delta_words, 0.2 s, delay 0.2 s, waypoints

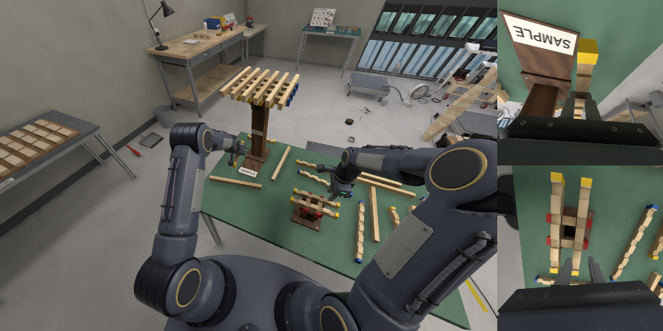R 340 604 356, 0 100 0, 19 0 98, 30. L -59 689 688, 13 84 52, -97 0 24, 17. Base. Camera 771, 0 76 65, 100 0 0

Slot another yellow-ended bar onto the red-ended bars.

R right 71 down 8 near 17 ccw 17 L right 52 up 22 near 84 tipnear 1 ccw 1 close 17 B500500500
